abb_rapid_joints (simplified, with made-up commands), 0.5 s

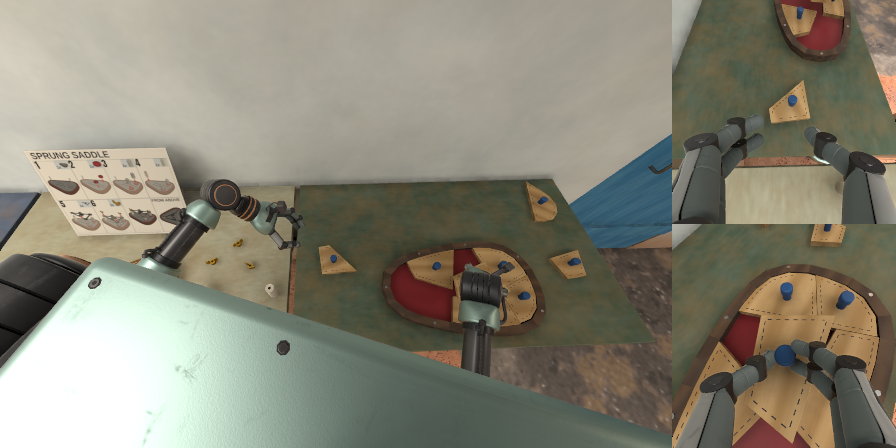R joints -15 -1 112 -27 -68 135, 446 -325 87, 47 -40 -78, -66 -75 -2, 13, tips 0 -16 145, 12 15 146, -12 13 146. L joints -11 35 114 69 -80 29, 400 221 160, 16 -61 -78, -97 -26 0, 44, tips 0 31 146, 12 -30 146, -12 -30 146. Torso joints 830. Base. Camera 116 20 776, 49 14 -86, 28 -96 0
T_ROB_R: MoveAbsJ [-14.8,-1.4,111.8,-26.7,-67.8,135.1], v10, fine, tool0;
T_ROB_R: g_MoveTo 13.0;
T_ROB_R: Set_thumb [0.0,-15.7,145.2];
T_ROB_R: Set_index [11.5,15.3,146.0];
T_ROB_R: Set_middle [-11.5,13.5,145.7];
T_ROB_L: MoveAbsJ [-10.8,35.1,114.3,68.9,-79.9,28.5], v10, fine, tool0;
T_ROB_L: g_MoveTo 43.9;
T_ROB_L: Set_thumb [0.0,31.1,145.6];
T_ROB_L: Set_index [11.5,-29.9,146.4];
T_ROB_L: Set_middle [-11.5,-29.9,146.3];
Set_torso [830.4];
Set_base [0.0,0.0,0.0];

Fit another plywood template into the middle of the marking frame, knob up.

T_ROB_R: MoveAbsJ [-10.5,-2.6,104.9,-33.2,-70.5,146.5], v60, fine, tool0;
T_ROB_R: g_MoveTo 0.0;
T_ROB_R: Set_thumb [0.0,0.2,138.2];
T_ROB_R: Set_index [11.5,-0.2,139.4];
T_ROB_R: Set_middle [-11.5,2.9,141.9];
T_ROB_L: MoveAbsJ [-10.9,35.2,114.4,69.0,-79.7,28.5], v10, fine, tool0;
T_ROB_L: g_MoveTo 43.8;
T_ROB_L: Set_thumb [0.0,31.6,145.5];
T_ROB_L: Set_index [11.5,-30.0,146.3];
T_ROB_L: Set_middle [-11.5,-29.2,146.2];
Set_base [0.0,0.1,0.0];
